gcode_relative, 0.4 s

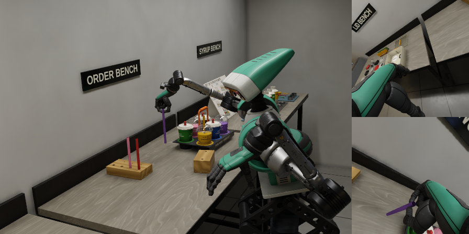R 542 -414 246, 0 0 -100, 84 -54 -1, 3, tips 18 32 106, 18 56 108, 7 44 73, -10 40 65, -21 39 58. L 196 521 260, 0 0 -100, -100 0 0, 96, tips 15 12 123, 21 -106 124, 4 -106 125, -13 -107 122, -28 -104 102. Base. Camera 206 1552 751, 13 -96 -26, -99 -12 -5

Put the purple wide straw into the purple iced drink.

T1 G91 G1 X-30.6 Y-3.3 Z31.6 A0.0 B0.0 C-2.7 S2.7
